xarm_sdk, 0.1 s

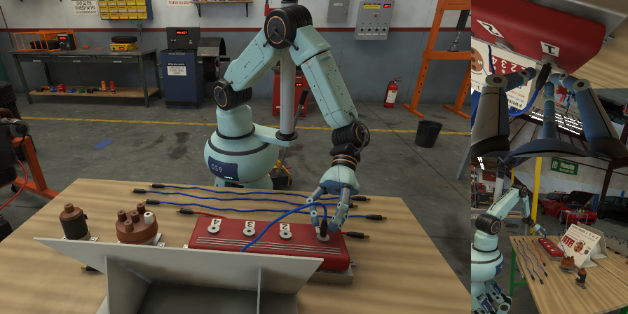R 331 504 112, 79 8 -61, -7 100 5, 19, tips 0 -32 147, 9 5 147, -9 5 147. Base. Camera 900 594 555, -76 -48 -44, -53 85 -1
arm.set_servo_cartesian([331.0, 503.8, 111.5, 175.7, 52.6, -179.3])
arm.set_gripper_position(111)
arm.move_thumb(0.0, -31.8, 146.6)
arm.move_index(8.8, 5.2, 146.9)
arm.move_middle(-8.7, 4.7, 146.9)
base.move(0.0, 0.0, 0.0)

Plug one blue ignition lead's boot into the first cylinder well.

arm.set_servo_cartesian([331.4, 503.9, 113.4, 176.3, 51.9, -178.6])
arm.set_gripper_position(112)
arm.move_thumb(0.0, -32.3, 146.2)
arm.move_index(8.9, 5.4, 146.9)
arm.move_middle(-8.7, 4.9, 147.3)
base.move(-0.1, 0.1, 0.0)
